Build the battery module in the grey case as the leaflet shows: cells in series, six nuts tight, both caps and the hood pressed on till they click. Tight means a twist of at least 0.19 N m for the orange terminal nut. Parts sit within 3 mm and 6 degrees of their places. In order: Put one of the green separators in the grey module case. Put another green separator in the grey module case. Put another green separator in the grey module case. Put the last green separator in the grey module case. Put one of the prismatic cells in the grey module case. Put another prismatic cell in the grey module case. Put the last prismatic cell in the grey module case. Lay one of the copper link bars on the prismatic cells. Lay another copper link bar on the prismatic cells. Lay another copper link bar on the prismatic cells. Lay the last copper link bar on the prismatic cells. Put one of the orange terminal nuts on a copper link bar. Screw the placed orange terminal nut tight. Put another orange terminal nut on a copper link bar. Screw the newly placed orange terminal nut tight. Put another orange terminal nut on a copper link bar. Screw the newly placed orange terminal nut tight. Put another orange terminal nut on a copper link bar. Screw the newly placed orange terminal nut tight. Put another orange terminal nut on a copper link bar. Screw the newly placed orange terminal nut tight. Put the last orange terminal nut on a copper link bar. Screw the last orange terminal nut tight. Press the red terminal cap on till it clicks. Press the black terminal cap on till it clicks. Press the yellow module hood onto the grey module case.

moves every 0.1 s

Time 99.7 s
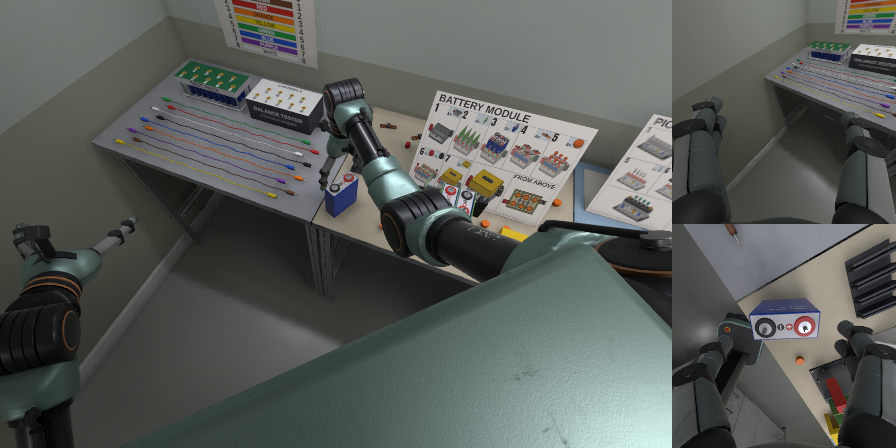C559 R504658385500600500573500568117t500432645i512566647m488566647e533605310 L389612313460537584591525532126t500575645i512426647m488426647e425624193

hold
hold
hold
R501505499
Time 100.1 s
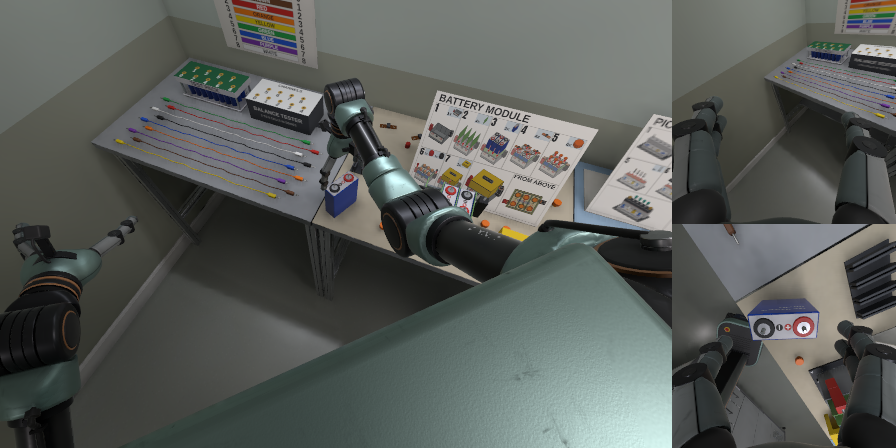C559 R504658385500600500573500568117t500432645i512566647m488566647e534604311 L389612313460537584591525532126t500575645i512426647m488426647e425624193

R502511499
R502517499500501500500
R501520500
R501521499
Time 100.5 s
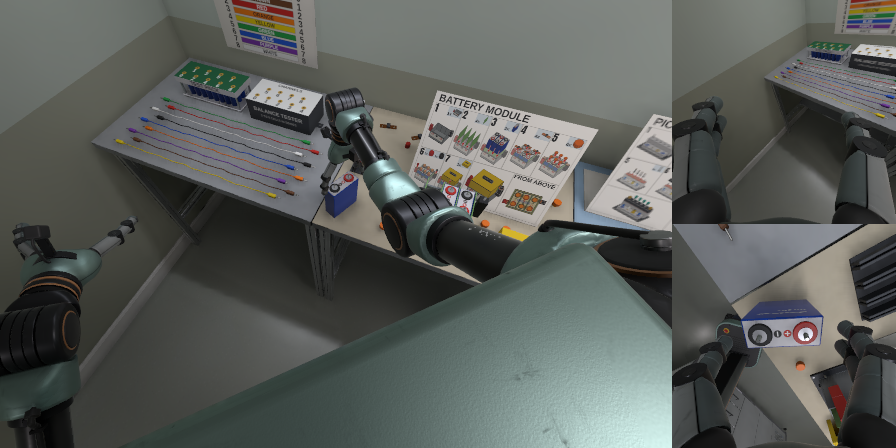C559 R505665385500600500574500568117t500432645i512566647m488566647e534604311 L389612313460537584591525532126t500575645i512426647m488426647e425624193

R501518499501500500500t500506500i500496500m500496500
R501514499m500495500
R500509498t500505500i500496500
Rt500503500i500496500m500496500
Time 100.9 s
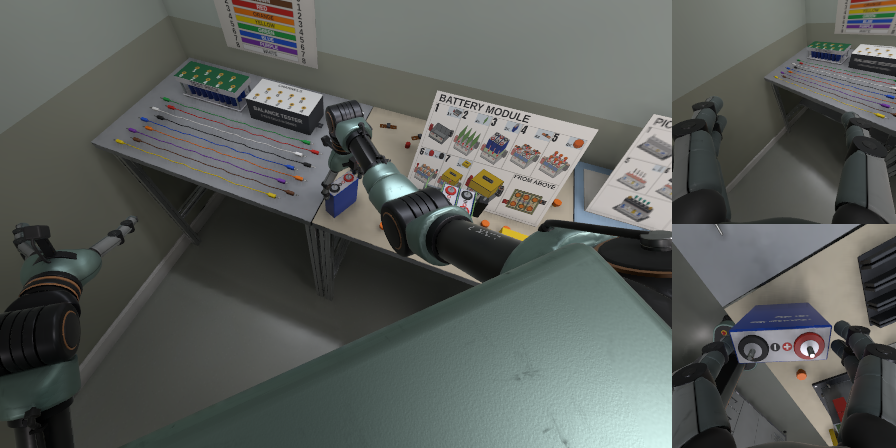C559 R505672385500600500574500568107t500438645i512562647m488562647e533604311 L389612313460537584591525532126t500575645i512426647m488426647e425624193

R500500499i500496500m500496500
R501499499i500496500m500496500
R501499499t500502500i500496500m500496500
Rt500503500i500496500m500495500
Rt500502500i500496500
Rt500499500i500495500m500495500
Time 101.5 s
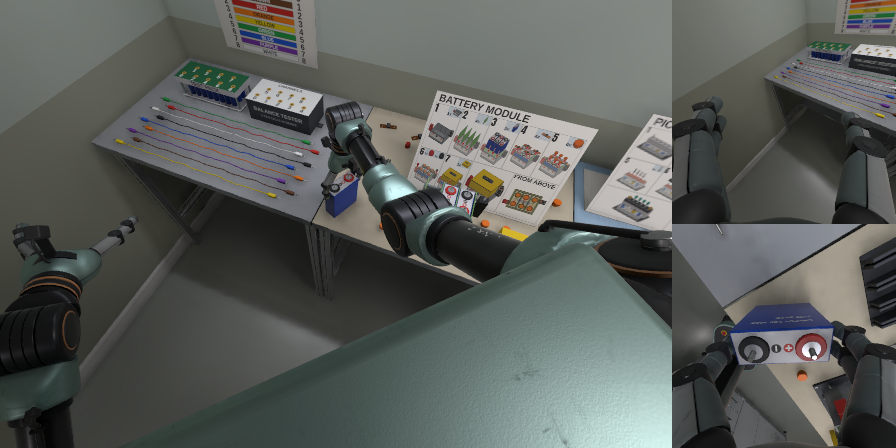C559 R505672385500600500574500568098t500441645i512556647m488555647e533604311 L389612313460537584591525532126t500575645i512426647m488426647e425624193

Rt500500501i500500499m500499500
Rt500515502i500491501m500490501
Rt500531499i500481500m500480500
Rt500541496i500471499m500471499
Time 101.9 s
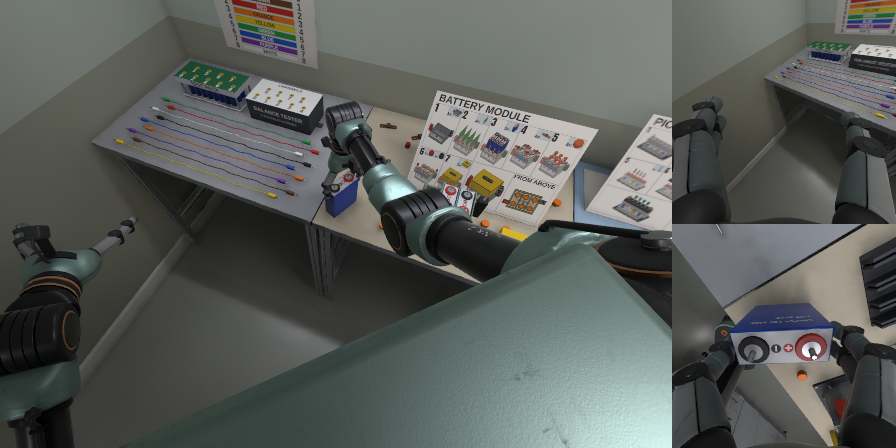C559 R505672385500600500574500568094t500443646i512554647m488554647e534604311 L389612313460537584591525532126t500575645i512426647m488426647e425624193

hold
Rt500540495i500469498m500468498
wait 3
R501492500
R502484500500498500500
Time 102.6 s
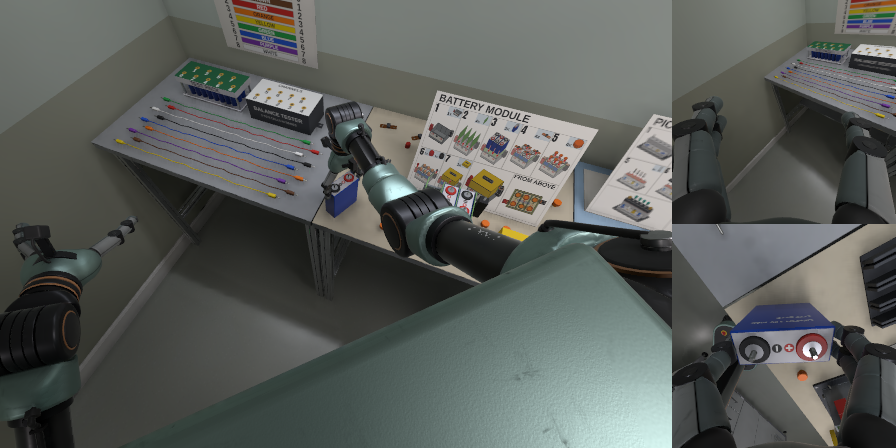C559 R505672385500600500574500568094t500443646i512554647m488554647e534605311 L389612313460537584591525532126t500575645i512426647m488426647e425624193

R502471500500491500500
R503461498500483500500
R508448496500471500500
R514443495501462500500
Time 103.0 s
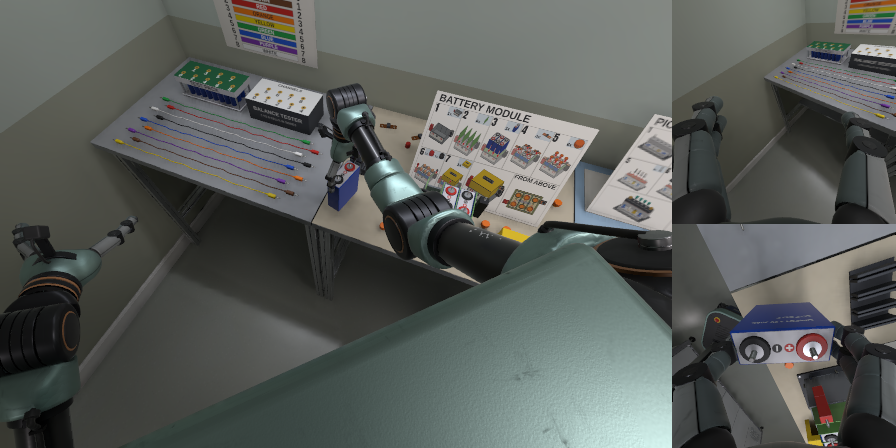C559 R506658384500600500555500583094t500444646i512554647m488554647e535606309 L389612313460537584591525532126t500575645i512426647m488426647e425624192

R521445495503455500500
R526455494504453500500
R529464493508454500500
R529470493511457499500
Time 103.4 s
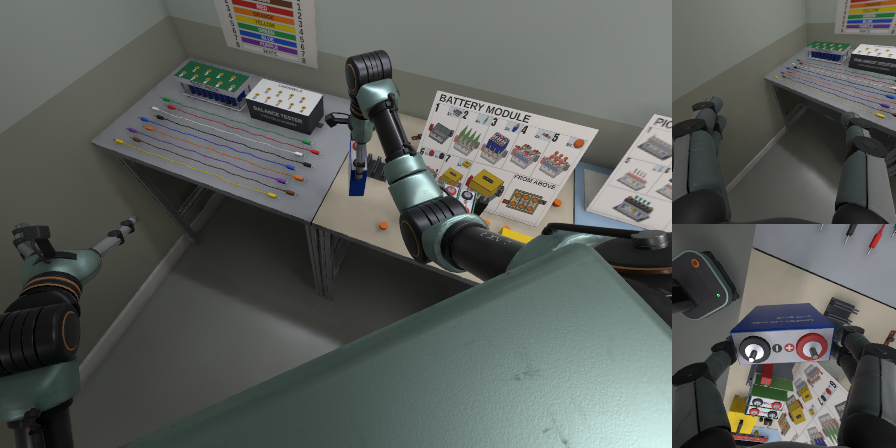C559 R516640383498600507493493599094t500444646i512554647m488554647e543609308 L389612313460537584591525532126t500575645i512426647m488426647e425624192

R530475491513456497500
R531476492512455495500
R533479491510454492500
R535481492508453489500
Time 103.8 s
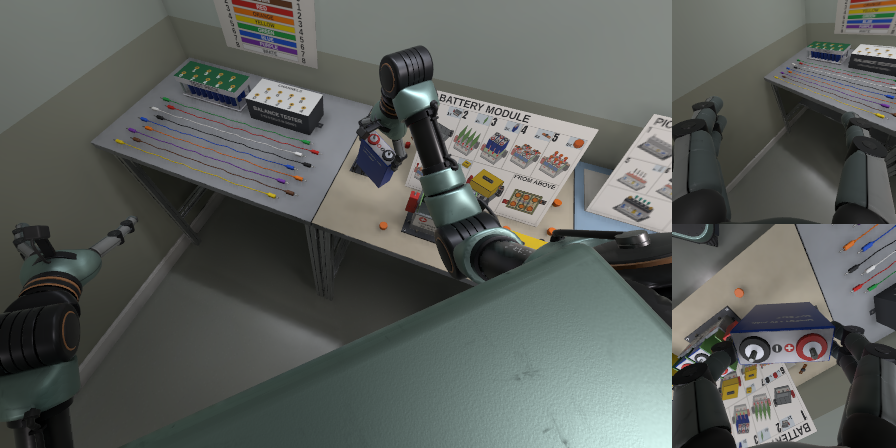C559 R529632380495597522433481572094t500444646i512554647m488554647e560613303 L389612313460537584591525532126t500575645i512426647m488426647e424624193

R535485492505452487500
R536486492503451486500
R536487492501451486500
R537489491499451486500
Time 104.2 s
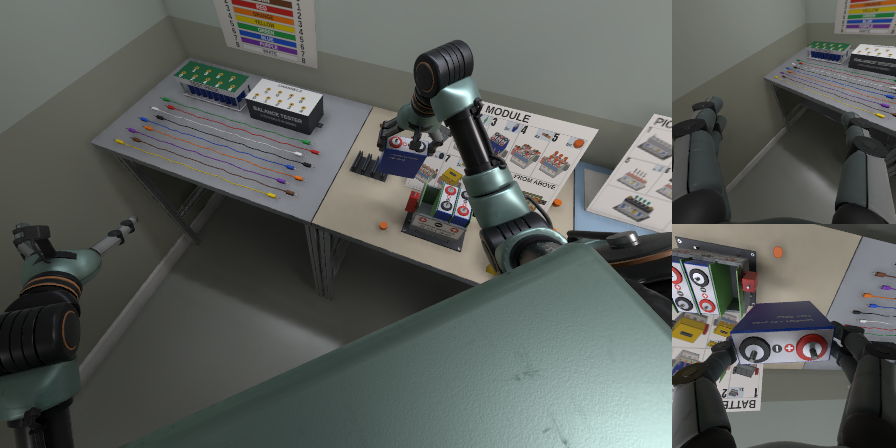C559 R544627377498597524401495510094t500444646i512554647m488554647e578609302 L388612313460537584591525532126t500575645i512426647m488426647e424624192

R535492491496452487500
R535495492493453488500
R534500493491454491500
R531506493490456493500
